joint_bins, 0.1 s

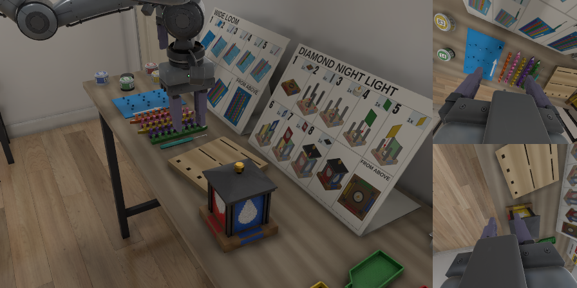R joints 80 71 -95 123 -80 -11 64, 357 -346 211, 0 0 -100, 97 -23 0, 40. L joints 36 -11 -16 71 2 -108 18, 591 57 203, 0 0 -100, 0 -100 0, 94. Torso joints 616. Base. Camera -36 -915 592, 53 65 -54, 77 -63 0

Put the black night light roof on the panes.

done
